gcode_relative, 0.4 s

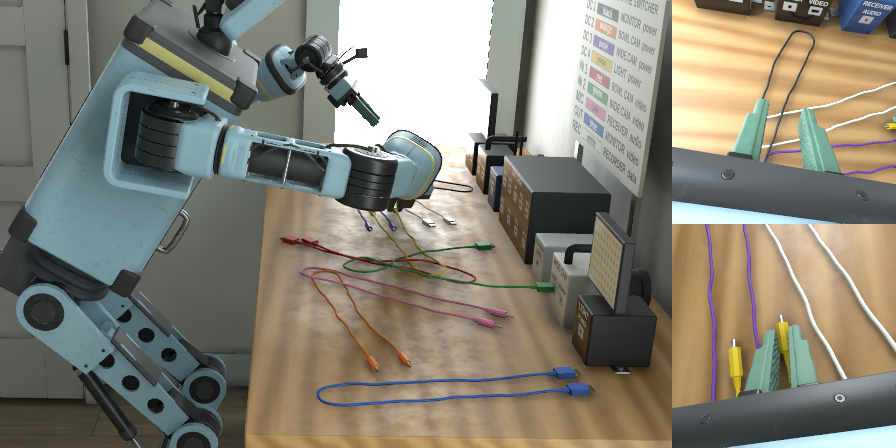R 510 159 18, -8 71 -70, 99 11 0, 11. L 480 415 147, 70 -13 -70, -16 -99 2, 30. Base. Camera 249 -1867 679, 6 94 -33, 100 -5 4

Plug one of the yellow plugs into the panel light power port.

T1 G91 G1 X4.9 Y-29.3 Z66.6 A0.0 B0.0 C-1.6 S0.0
